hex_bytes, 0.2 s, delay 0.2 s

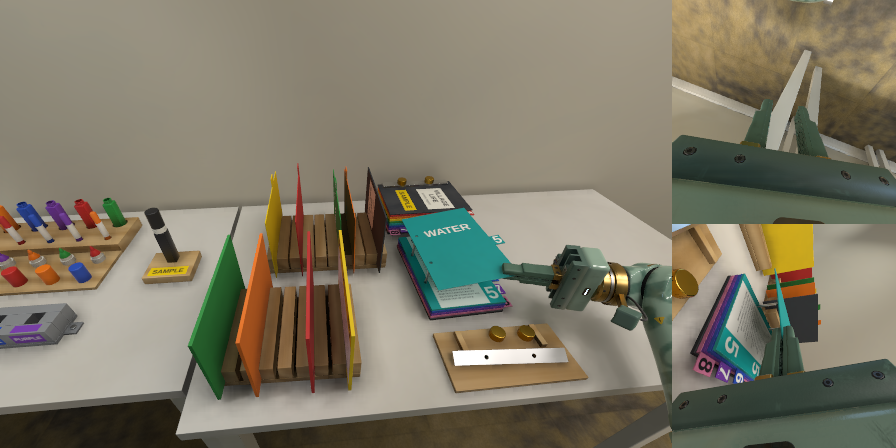R 309 384 365, -95 12 30, -13 -99 -2, 1. L -190 675 84, 18 96 24, -97 21 -13, 28. Base. Head -12 37. Camera 1337, 0 61 80, 100 0 0

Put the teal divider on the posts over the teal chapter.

80C7B9802800800800FF4800800800800800800BDA800800800800800
